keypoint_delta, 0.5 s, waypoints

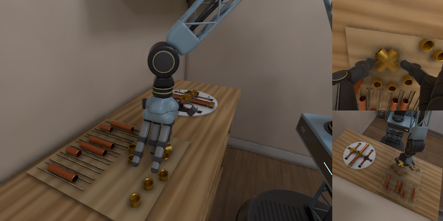R -12 384 489, -2 100 -2, -36 -3 -93, 59, tips 0 -42 176, 30 125 157, 0 40 178, -30 122 159. Base. Camera 437, 0 47 88, 100 -1 0

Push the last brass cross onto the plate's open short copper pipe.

R501519501495499488503499510t500506500i500500500m500493500r500503497 B500500500
